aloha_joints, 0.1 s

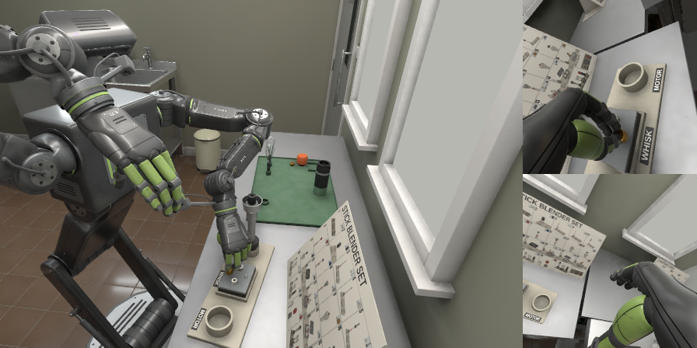R joints 2 137 28 116 120 -62 44, 392 -245 443, 0 0 -100, 100 0 0, 96, tips 15 -12 123, 21 106 124, 4 106 125, -13 107 122, -28 104 102. L joints 83 25 -103 115 44 -57 63, 415 -28 81, 0 0 -100, -75 66 0, 2, tips 15 -38 124, 23 -56 125, 6 -56 126, -10 -40 66, -21 -39 60. Torso joints 445. Base. Camera 709 -552 721, -32 80 -51, 92 39 3
[1.445, 0.445, -1.803, 1.999, 0.764, -0.995, 1.105, 0.02, 0.015, -0.038, 0.124, 0.023, -0.056, 0.125, 0.006, -0.056, 0.126, -0.010, -0.040, 0.066, -0.021, -0.039, 0.060, 0.043, 2.386, 0.496, 2.030, 2.089, -1.079, 0.771, 1.00, 0.015, -0.012, 0.123, 0.021, 0.106, 0.124, 0.004, 0.106, 0.125, -0.013, 0.107, 0.122, -0.028, 0.104, 0.102, 0.445, 0.000, 0.000, 0.000]

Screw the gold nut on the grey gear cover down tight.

[1.390, 0.367, -1.759, 2.019, 0.659, -1.276, 1.421, 0.03, 0.015, -0.038, 0.124, 0.023, -0.055, 0.125, 0.006, -0.056, 0.126, -0.010, -0.041, 0.066, -0.021, -0.039, 0.060, 0.043, 2.386, 0.496, 2.030, 2.089, -1.080, 0.770, 1.00, 0.015, -0.012, 0.123, 0.021, 0.106, 0.124, 0.004, 0.106, 0.125, -0.013, 0.107, 0.122, -0.028, 0.104, 0.102, 0.445, 0.000, 0.000, 0.000]
